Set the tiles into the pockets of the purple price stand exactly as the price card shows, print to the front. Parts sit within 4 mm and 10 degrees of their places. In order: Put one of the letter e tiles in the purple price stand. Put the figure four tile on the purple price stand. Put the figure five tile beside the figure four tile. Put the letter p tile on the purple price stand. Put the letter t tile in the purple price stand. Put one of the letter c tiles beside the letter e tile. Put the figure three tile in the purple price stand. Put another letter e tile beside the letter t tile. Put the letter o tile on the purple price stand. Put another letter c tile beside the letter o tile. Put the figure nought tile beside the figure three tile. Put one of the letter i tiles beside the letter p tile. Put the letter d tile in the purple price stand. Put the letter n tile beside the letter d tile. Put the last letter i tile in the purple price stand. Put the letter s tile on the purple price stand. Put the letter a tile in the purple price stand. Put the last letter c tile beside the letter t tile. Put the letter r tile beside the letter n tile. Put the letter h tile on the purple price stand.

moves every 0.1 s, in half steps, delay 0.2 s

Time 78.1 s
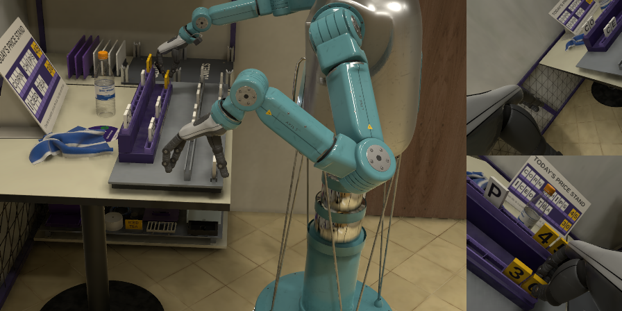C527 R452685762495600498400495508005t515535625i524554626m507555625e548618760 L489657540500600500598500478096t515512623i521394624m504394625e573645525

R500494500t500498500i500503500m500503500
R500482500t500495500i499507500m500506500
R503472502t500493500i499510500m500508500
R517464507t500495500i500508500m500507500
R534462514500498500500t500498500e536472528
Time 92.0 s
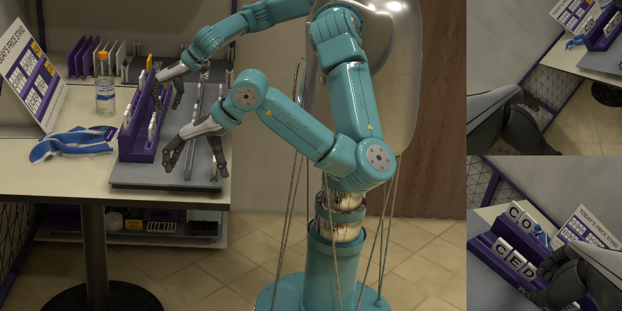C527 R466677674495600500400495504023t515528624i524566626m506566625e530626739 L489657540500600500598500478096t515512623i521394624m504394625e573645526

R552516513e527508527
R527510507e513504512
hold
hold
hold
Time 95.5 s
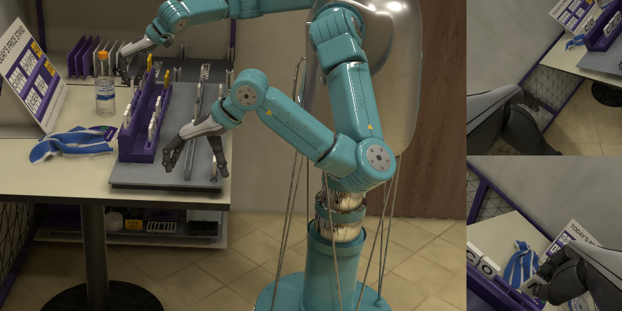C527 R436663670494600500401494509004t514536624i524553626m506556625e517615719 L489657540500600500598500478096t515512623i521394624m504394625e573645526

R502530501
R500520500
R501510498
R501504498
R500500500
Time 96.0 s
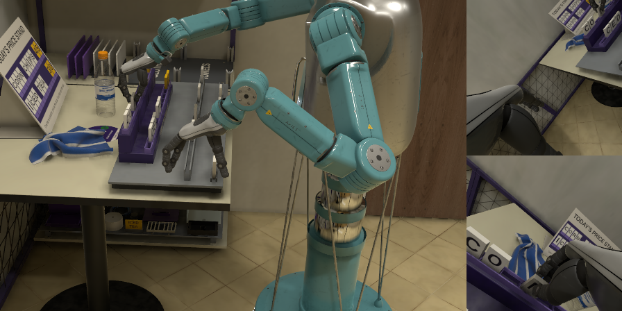C527 R436671670494600499401494512004t514536624i524553626m506556625e517619717 L489657540500600500598500478096t515512623i521394624m504394625e573645526

hold
Rt502509497i499495498m500496498
R500500500t501503499i500498499m500499499
R500502500t500499500i500501500m500501500
Rt500499500i500501500m500501500
Rt500498500i500502500m500502500
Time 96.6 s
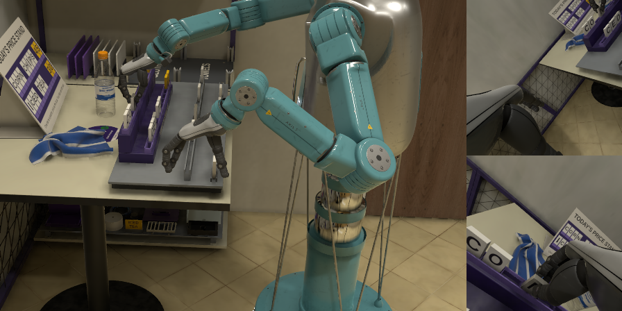C527 R436671670494600499401494512005t515535624i525554626m506556625e517619717 L489657540500600500598500478096t515512623i521394624m504394625e573645526

R500498500t500498500i500503500m500503500
R500494500t500495500i499507500m500506500
R500482500t500493500i499511500m500508500
R504472498t501495500i500509500e495482507
R522458496500498500500i500505500e499478522
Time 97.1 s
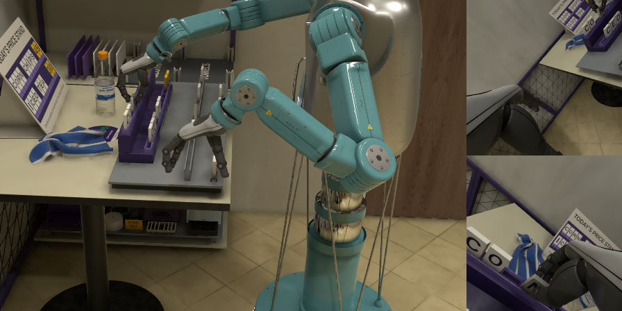C527 R436669670494600499401494512020t514529625i524563626m506564625e517619718 L489657540500600500598500478096t515512623i521394624m504394625e573645526

R546454494501496498500e506482536
R577480489501494498500e516500546
R599512485501494498500e523518546
R606538482501494498500e528530540
R606550482501494498500e528536530
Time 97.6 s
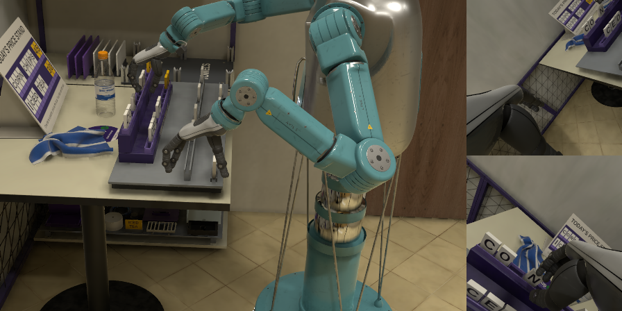C527 R451664667494600500401494508024t515528624i524566626m506566625e520617727 L489657540500600500598500478096t515512623i521394624m504394625e573645526

R602558482501494498500e527540524
R595560484501494498500e527540517
R575552487501494498500
R553538491
R528522495
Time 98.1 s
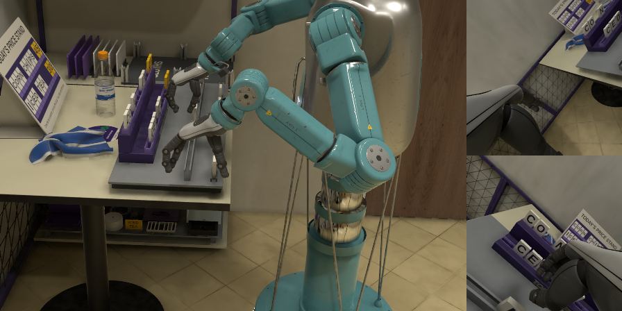C527 R476677663494600500400494502024t515528624i524566626m506566625e527627733 L489657540500600500598500478096t515512623i521394624m504394625e573645526

hold
hold
hold
R500518500500498500500t500504500i500496500m500498500
R500534500t500506500i500494500m500495500
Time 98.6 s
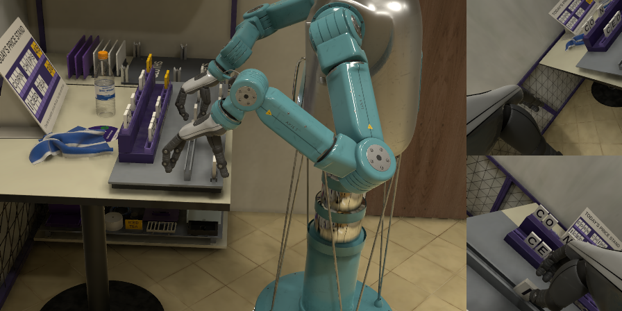C527 R480680663494600500400494502024t515528624i524566626m506566625e528629733 L489657540500600500598500478096t515512623i521394624m504394625e573645526

R500534500t500506500i500494500
R498522499t500505500i500493500m500495500
R500512500t500505500i500493500m500495500
R500506500t500505500i500493499m500495500
Rt500505500i500493499m500495500
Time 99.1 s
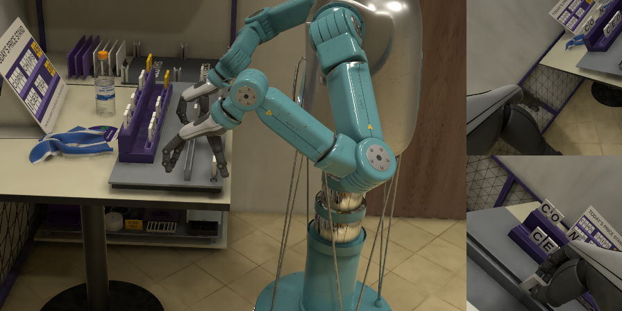C527 R480687663494600500400494501009t515535625i524557626m506560625e530632732 L489657540500600500598500478096t515512623i521394624m504394625e573645526

R500498500t500500499i500498499m500495500
R500482500t500503499i499498499m500499500
R497464498t500508498i499497499m500499499e486478502
R474452481t501513496i499495498m500498498
R450448460t501514496i498494498m500496497
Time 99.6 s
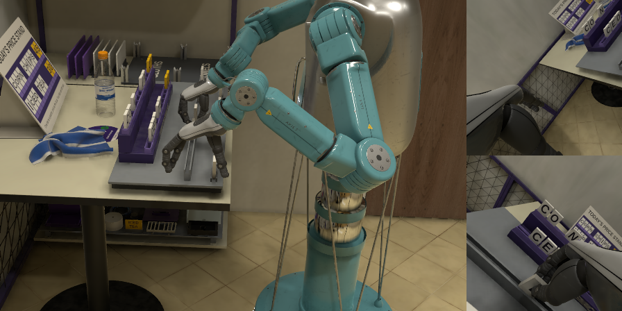C527 R479683663494600500400494501005t515535625i524555626m506556626e529630732 L489657540500600500598500478096t515512623i521394624m504394625e573645526

R432448444t501512496m499495497
R422450437i498493498
R416456432
R416466432m500495498e465466411
R432488444
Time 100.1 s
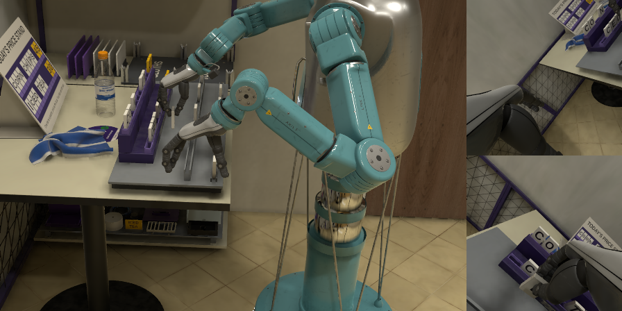C527 R462670648495600500400495501004t515537625i524555626m506557625e518623716 L489657540500600500598500478096t515512623i521394624m504394625e573645525

R450504460
R472508480
R490504493
hold
hold
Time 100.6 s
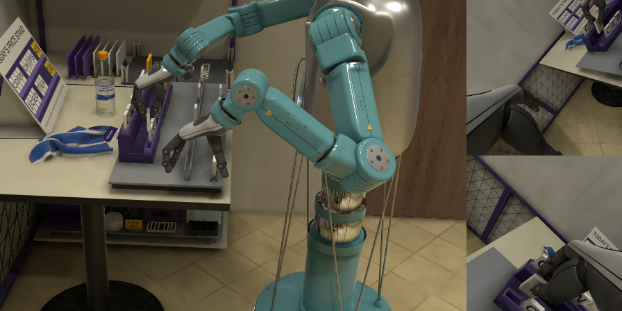C527 R451669639495600500400495501004t515537625i524554626m506557625e515620702 L489657540500600500598500478096t515512623i521394624m504394625e573645525

R500538500496512502500
R502572501496522502500
R503570500496518502500
R501546498
R500530500
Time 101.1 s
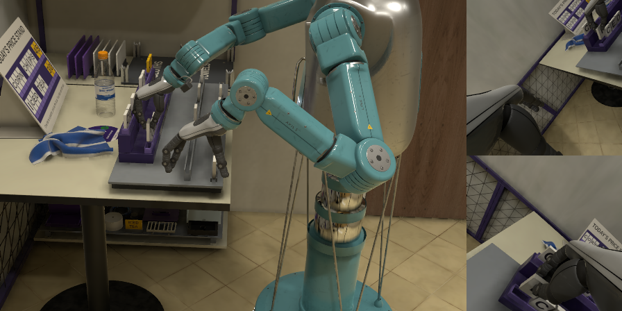C527 R451681639493600498401494512004t515537625i524554626m506557625e518626699 L489657540500600500598500478096t515512623i521394624m504394625e573645525

R500520500t503511497
R500510500
hold
hold
R500502500t502509497i499495498m500496498
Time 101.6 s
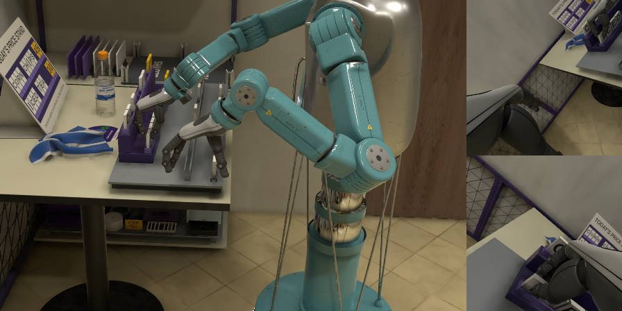C527 R451685639493600498401493512004t515537625i524554626m506556625e519628698 L489657540500600500598500478096t515512623i521394624m504394625e573645525

Rt500503499i500498499m500499499
R500502500t500499500i500501500m500501500
Rt500499500i500501500
R500500500t500498500i500502500m500502500
R500494500t500498500i500503500m500503500
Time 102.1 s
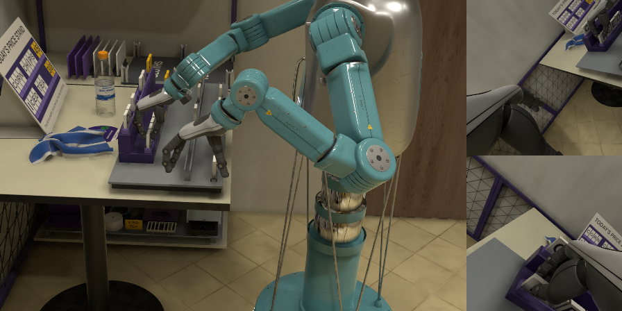C527 R451685639493600498401493512006t515535625i524556626m507558625e519628698 L489657540500600500598500478096t515512623i521394624m504394625e573645525

R500484500t500495500i499507500m500506500e494486505
R502472501t500492499i499510499m500508500
R513464495501498498500t500494499m500505500
R530458485501496498500i500504500
R557466472501496498500
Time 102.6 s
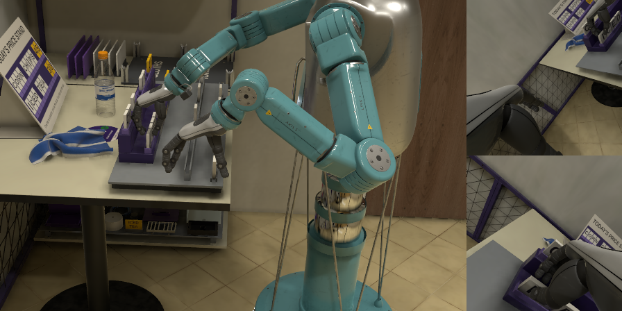C527 R452680639493600498401494512022t515529624i524565625m507565625e517626700 L489657540500600500598500478096t515512623i521394624m504394625e573645525

R580480461501496498500
R592494457503494500500e505510493
R593504456503494500500e507514487
R593516456501494498500e510520480
R591524455501494498500e514530473
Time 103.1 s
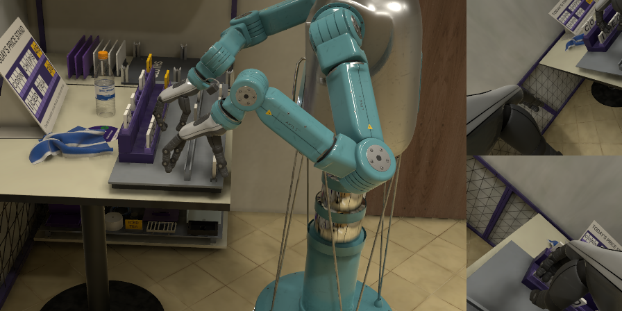C527 R472675629493600499400494507023t515528624i524566626m507566625e518627699 L489657540500600500598500478096t515512623i521394624m504394625e573645525

R587532457501494498500e528548468
R583536459501494498500e539560466
R564536469e540558475
R541530480500496500500e533546482
R519518491e520526492
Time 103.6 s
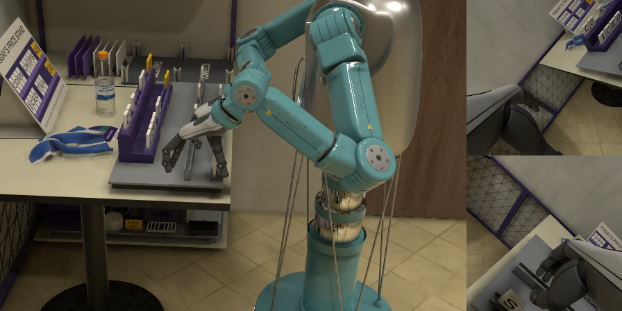C527 R494683619494600500400494502023t515527624i524566626m507566625e526640692 L489657540500600500598500478096t515512623i521394624m504394625e573645525

R507506497
hold
hold
R498520499t500502500i500496499m500498500e512514497
R500536497t500504500i500494499m500496500e525528496
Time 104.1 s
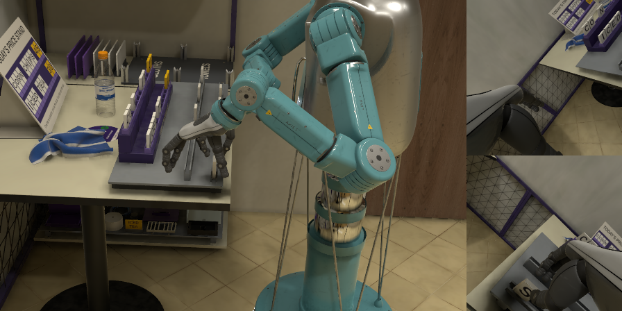C527 R497686618494600500400494501023t515528624i524566626m507566625e528643691 L489657540500600500598500478096t515512623i521394624m504394625e573645525

R501536498i500494500e522524496
R500522500t500503500m500495500e511512498
R499512502t500503500i500496500m500495500e508510499
R500506500i500495500e510510497
Rt500503500i500495500m500495500
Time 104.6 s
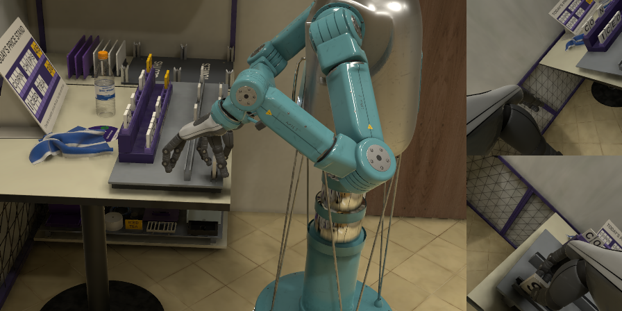C527 R497693617494600500400494501013t515532624i524559625m507560625e533648690 L489658540500600500598500478096t515512623i521394624m504394625e573645526

R500496500t500503500i500495500m500495500
R500480500t500503500i500494499m500495500
R499460502t500499500i500498500m500495500
R493436513t500503499i499498499m500499499
R486420527t501508498i499498499m499498498e472472519
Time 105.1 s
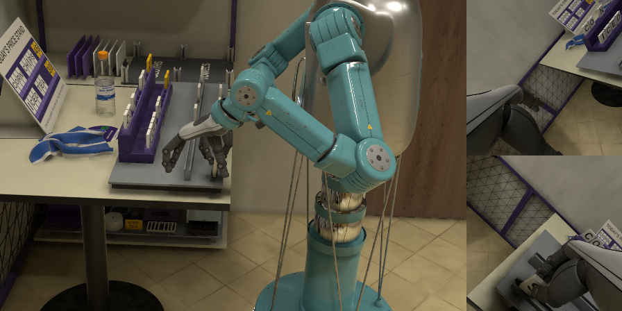C527 R497689617494600500400494501006t515533624i524553626m507554626e533648690 L489657540500600500598500478096t515512623i521394624m504394625e573645526

R474418550t501513496i499496498m499498497e454450543
R466424569t501511497e442426567
R458434583i499495498m500495498e454426582
R453444590501500498500e477446584
R451452596e496464585
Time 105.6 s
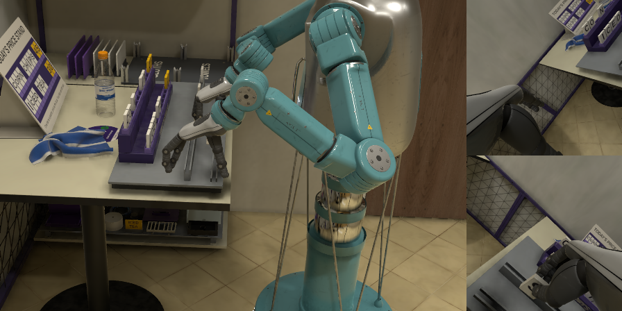C527 R488667634494600500400494501004t515535624i524553625m506554625e522634704 L489657540500600500598500478096t515512623i521394624m504394625e573645525

R450460597e506470585
R449466599e512472583
R448470600e517474579
R448474600
R448478600
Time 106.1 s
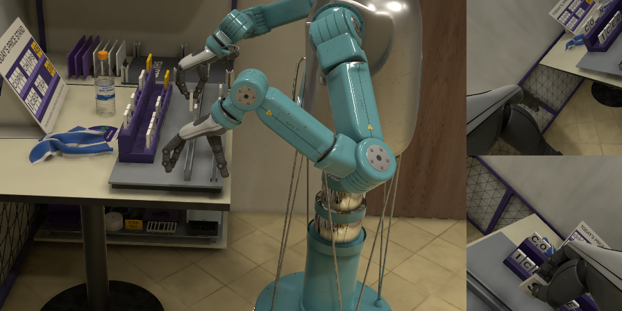C527 R474657660495600500400495501004t515535624i524553625m507554625e523626727 L489658540500600500598500478096t515512623i521394624m504394625e573645526

R447482602
R448484603
R448486603
R447488602
R447492602
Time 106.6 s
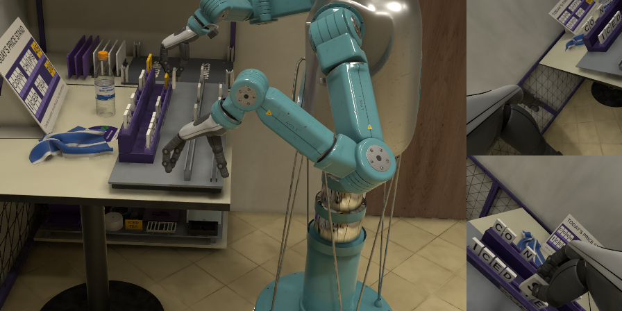C527 R462653684495600500400495501004t515535624i524553625m507554625e531620743 L489657540500600500598500478096t515512623i521394624m504394625e573645525

R447496602
R447498602
R447502605
R447508605
R449514599
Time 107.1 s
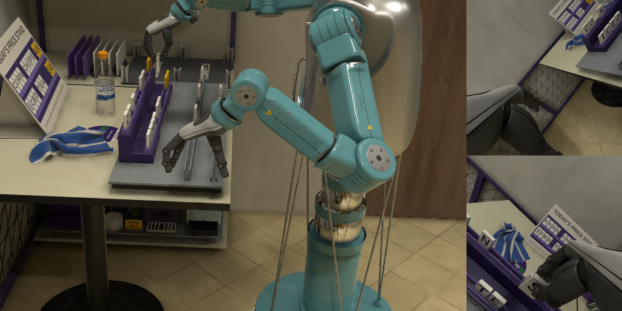C527 R446652715495600500400495501004t515535624i524553625m507554625e535617750 L489657540500600500598500478096t515512623i521394624m504394625e573645525

R455516583
R465518566
R482514539502502501500
hold
R500500500
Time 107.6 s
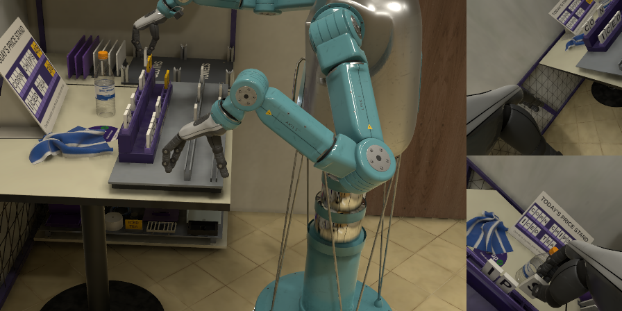C527 R437656732495600500400495501004t515535624i524553625m507554625e534616749 L489657540500600500598500478096t515512623i521394624m504394625e573645525

hold
R498506499
R500536497500504500500
R498564496501508498500
R498564496
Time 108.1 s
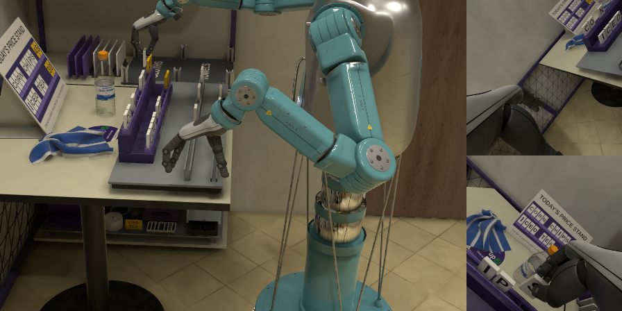C527 R437659732494600500400494503004t515535624i524553625m507554625e534617749 L489657540500600500598500478096t515512623i521394624m504394625e573645525

R498548499
R502530501
R501520498e503502500
hold
R500502500
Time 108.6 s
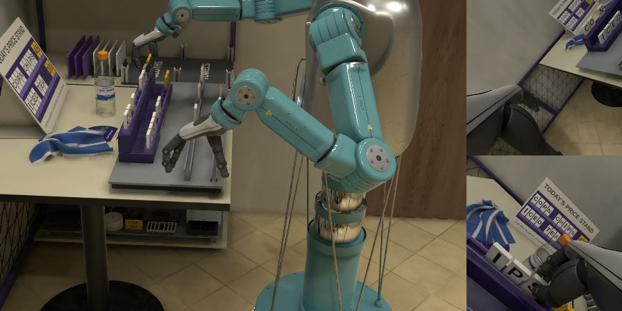C527 R437671731495600501400495505004t515535624i524553625m507554625e534622746 L489657540500600500598500478096t515512623i521394624m504394625e573645525

hold
hold
R500500500t501505499i499497499m500498499
R500502500t499500500i500499500m500499500
Rt500499500i500501500m500501500
Rt500499500i500502500m500502500
